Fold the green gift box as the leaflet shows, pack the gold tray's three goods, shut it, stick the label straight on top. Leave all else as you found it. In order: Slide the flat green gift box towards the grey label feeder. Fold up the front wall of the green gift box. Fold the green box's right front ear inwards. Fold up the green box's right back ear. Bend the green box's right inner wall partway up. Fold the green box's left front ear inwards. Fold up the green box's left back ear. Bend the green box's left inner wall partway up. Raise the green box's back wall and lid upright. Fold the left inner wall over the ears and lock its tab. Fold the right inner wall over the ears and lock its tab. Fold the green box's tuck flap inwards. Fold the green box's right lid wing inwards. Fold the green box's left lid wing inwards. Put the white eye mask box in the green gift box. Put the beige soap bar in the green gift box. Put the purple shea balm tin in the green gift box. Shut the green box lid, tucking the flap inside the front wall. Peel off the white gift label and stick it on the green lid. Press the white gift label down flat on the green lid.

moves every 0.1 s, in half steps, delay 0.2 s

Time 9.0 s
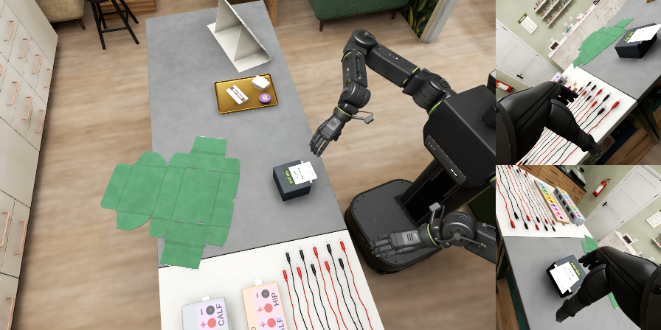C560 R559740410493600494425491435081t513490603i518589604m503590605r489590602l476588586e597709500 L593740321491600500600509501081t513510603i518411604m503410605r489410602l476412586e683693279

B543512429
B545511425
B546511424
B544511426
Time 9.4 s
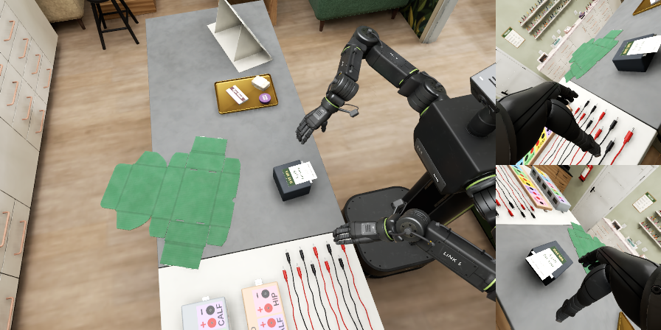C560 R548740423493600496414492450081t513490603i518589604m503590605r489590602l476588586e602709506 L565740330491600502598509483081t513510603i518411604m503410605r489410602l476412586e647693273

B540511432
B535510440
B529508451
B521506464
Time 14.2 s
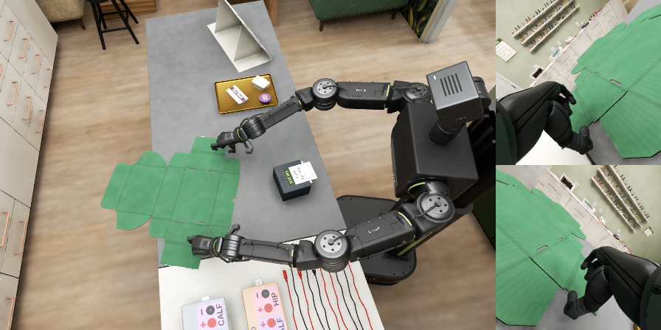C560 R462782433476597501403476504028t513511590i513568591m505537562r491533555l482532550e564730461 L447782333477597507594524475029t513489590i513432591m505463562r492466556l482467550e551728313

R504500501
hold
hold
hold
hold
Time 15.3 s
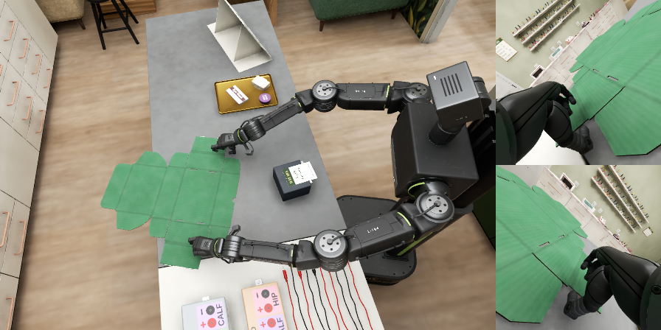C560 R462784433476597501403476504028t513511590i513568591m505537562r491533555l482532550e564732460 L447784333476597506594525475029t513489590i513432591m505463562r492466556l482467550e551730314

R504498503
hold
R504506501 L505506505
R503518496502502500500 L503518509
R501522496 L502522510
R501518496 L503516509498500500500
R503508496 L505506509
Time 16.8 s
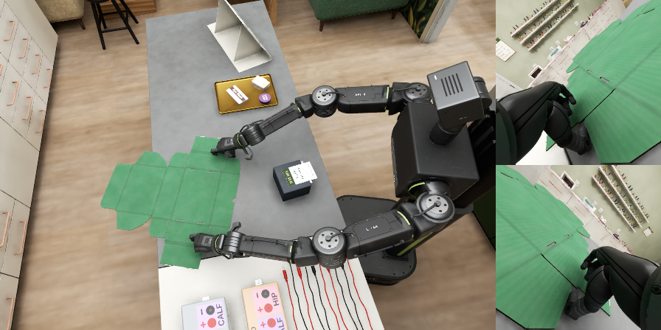C560 R461787430476597502403476505028t512511590i513568591m505537562r491533555l482532550e564734455 L447787337477597506594524475028t511488590i513432591m505463562r492466556l482467550e550731316

Lt505502501
hold
Lt506502501
Rt504499500
R503500496 Lt505502500
L505502509t506502500
R503500494t505499500 Lt505502500
Lt506502500
hold
Rt506499500 Lt507502500
Lt508502500
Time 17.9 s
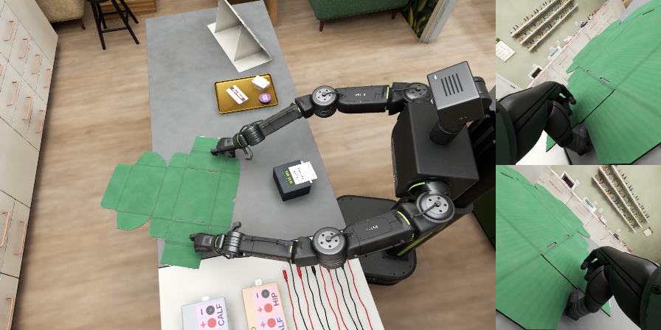C560 R461787430476597502403476505028t511511590i513568591m505537562r491533555l482532550e564734455 L447787337477597506594524475029t511489591i513432591m505463562r492466556l482467550e550731316

Rt507499500
hold
Rt508499500 Lt509501500
hold
Rt508499500 B499497502
Rt508499500 Lt509501499 B496489508
Rt509499500 B492478515
L506500511t509502499 B488467523
B484457530
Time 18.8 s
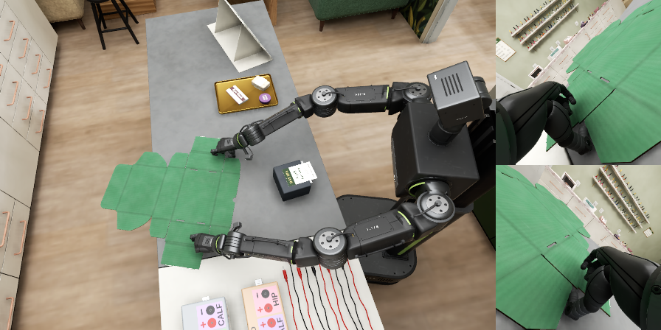C560 R462787430476597502403476504028t511512590i513568591m505537562r491533555l482532550e564734456 L448787337477597506594524475028t512488590i513432591m505463562r492466556l482467550e552731317

R505500497t510498500 Lt510503500 B481449535
B480442539
Lt510503499 B479438542
B478436545
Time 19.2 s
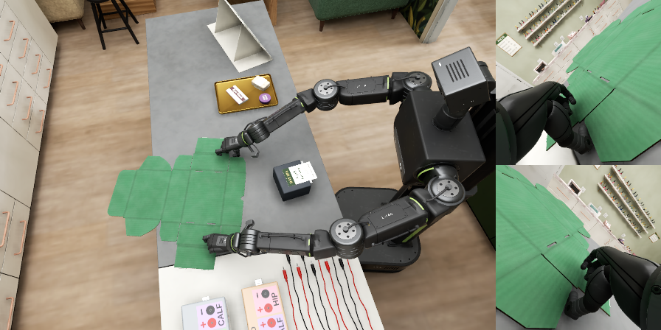C560 R467787430476597500403476496028t512511591i513568591m505537562r491533555l482532550e567734465 L461787336476597504596524483028t512488590i513432591m505463562r492466556l482467550e566731325

B478436545
B479438543
Rt509498499 B480442539
B482449535
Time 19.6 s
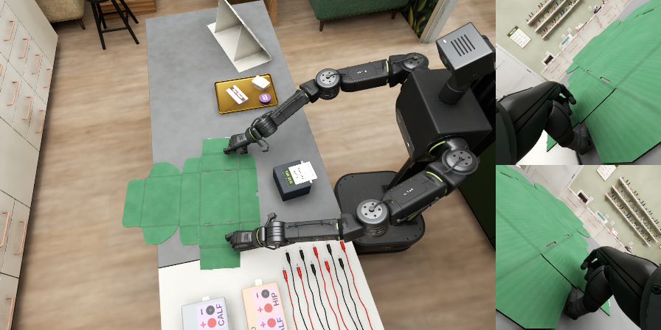C560 R475787433476597497404476484028t513511591i513568591m505537562r491533555l482532550e570734479 L482787338476597501597524495029t513489591i513432591m505463562r492466556l482467550e587731340

B485457530
Lt509502499 B488466524
Rt510498499 B492476517
B495488509
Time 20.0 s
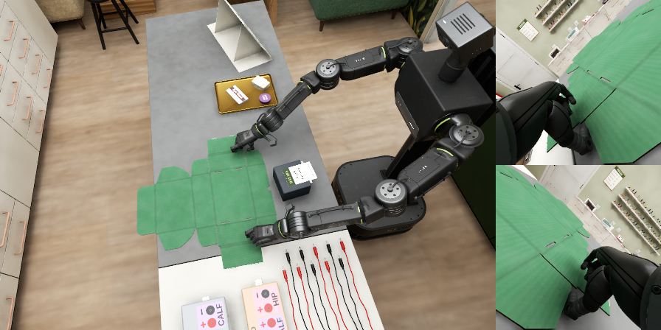C560 R482787436477597494407476474028t513511591i513568591m505537562r491533555l482532550e571734491 L498787343476597498597524505029t513489591i513432591m505463562r492466556l482467550e603731355

hold
Lt508501499
hold
hold
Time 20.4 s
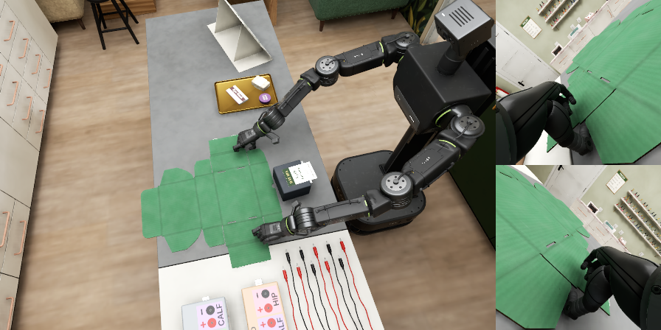C560 R484787436477597494407476471028t513511591i513568591m505537562r491533555l482532550e571734495 L503787344476597497597524509029t513490591i513432591m505463562r492466556l482467550e607731360

Rt509498499 Lt507501499
hold
hold
R505500497 L502500502t507501499
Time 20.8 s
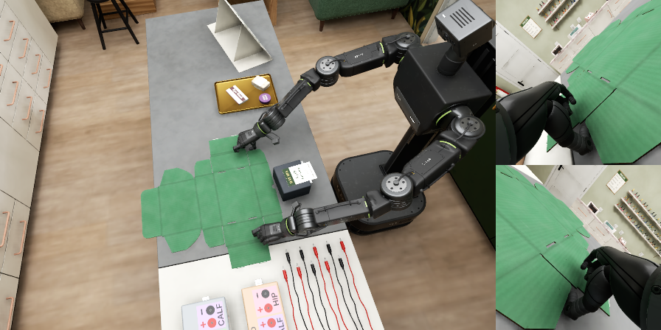C560 R484787436477597494408476470029t513511591i513568591m505537562r491533555l482532550e571734495 L503787343476597497597524509029t513489591i513432591m505463562r492466556l482467550e607731359

R504500503t508498499 L503500496
R503498509 L503498490t506501499
R502492512 L506490489
R500464512 L505456491t503501499
R500430510t503499499 L505416495t501501499
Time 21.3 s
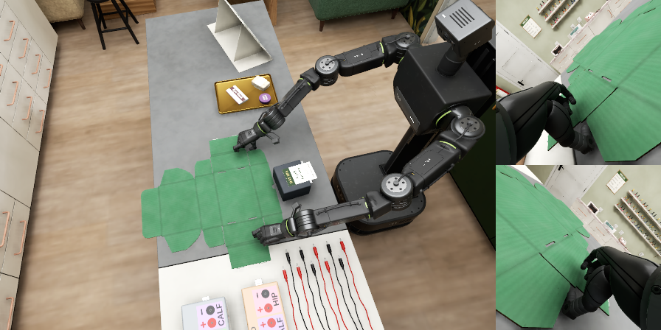C560 R484787436477597493408476470029t516511591i513568591m505537562r491533555l482532550e571734496 L503787342476597498597524509029t516489591i513432591m505463562r492466556l482467550e607732359

R503398509t500500499 L506382501t499501499
R507382509t495501500 L507372509500500500500t496500500
R519390519500494500500t494501500e493444547 L511390536499508496500t496500500
R533408533500486500500t495500500e495450576 L514416567499518492500t497500500e511444492
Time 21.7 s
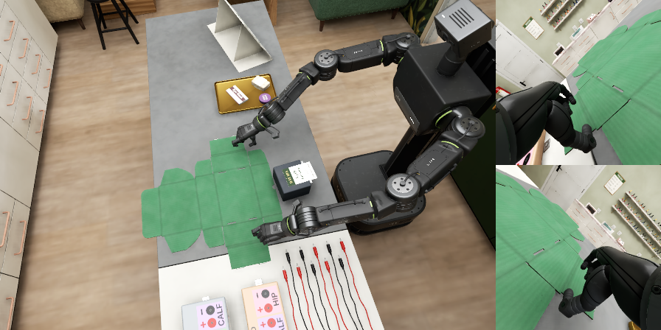C560 R483777438477597493407476471029t520510590i513568591m505537562r491533555l482532550e570730500 L503775341476597498597524509029t517489590i513432591m505463562r492466556l482467550e609726356

R558442557498474500500t497500500e500464617 L519444602498528490500t498500500e507454495
R579468579498464500500 L523464627498536488500e500460502
R597488594498456500500 L525476641496540485500e497470510
R604496599498454498500 L526482648496542485500
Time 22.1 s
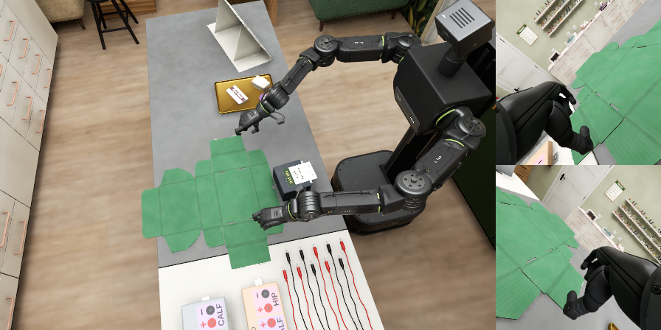C560 R489763443477597491410475464029t514511591i513568591m505537562r491533555l482532550e569722511 L505762351479598499598521500029t513489590i513432591m505463562r492466556l482467550e611716354

R606498601500452498500 L526484650496542483500
R606500601500452498500 L526486650498542484500
R606500599500452498500 L526486650498542484500
R606500599498452498500 L526486648498542486500e467490544
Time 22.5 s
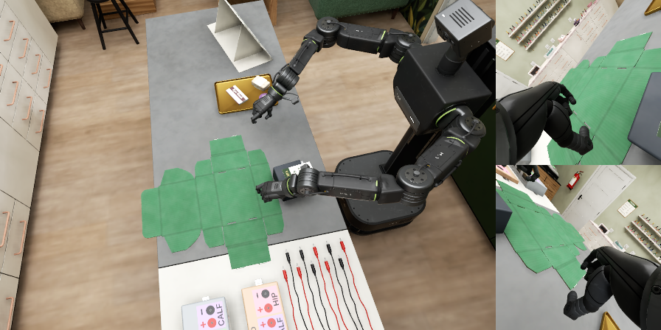C560 R504762458479597486422475443029t513511591i513568591m505537562r491533555l482532550e574720536 L509759374487599500597512478029t513489590i513432591m505463562r492466556l482467550e611711355

R606500599498452498500 L526486648498542486500e464492551
R601500594498454498500 L525486639498540486500e461494557
R575500568498466498500 L519490602498530490500e471496546
L513494559499518494500
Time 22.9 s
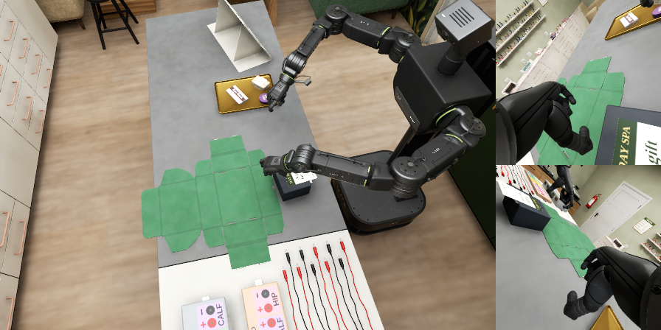C560 R521762473484597481439475425029t513511591i513568591m505537562r491533555l482532550e585720556 L513757397496600501590504456029t513489590i513432591m505463562r492466556l482467550e606709361

hold
L504500503
hold
hold
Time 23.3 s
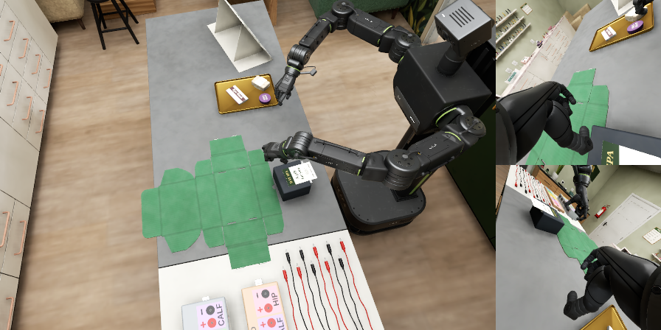C560 R528762480487597479448475419029t513511591i513568591m505537562r491533555l482532550e593721565 L515756408500600500585500447029t513489590i513432591m505463562r492466556l482467550e603709366

hold
R502498500
L503500496
L501500494
hold
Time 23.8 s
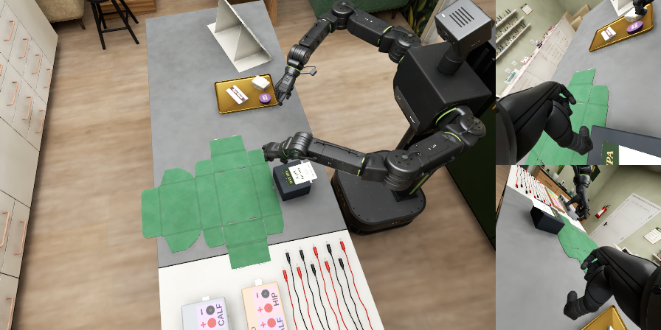C560 R528762480487597479448475419029t513511591i513568591m505537562r491533555l482532550e593721565 L515756408500600500585500447029t513489590i513432591m505463562r492466556l482467550e603709366

hold
hold
hold
Lt500501502i500499503m500500502
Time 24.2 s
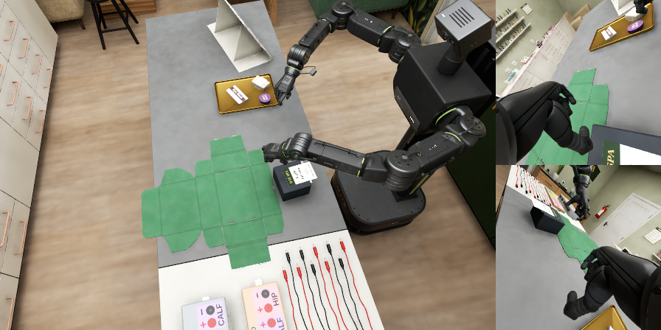C560 R528762480487597479448475419029t513511591i513568591m505537562r491533555l482532550e593721565 L514757407500600500585500447029t513489590i513432591m505463562r492466556l482467550e603709366

Lt501505508i501493509m499498513
Lt501511512i502485512m499484532
Lt499517510i504482509m499464539
Lt502516505i505488504m501455527
Lt501509501i505497501m501466510
Lt499504500i503499500m501479501
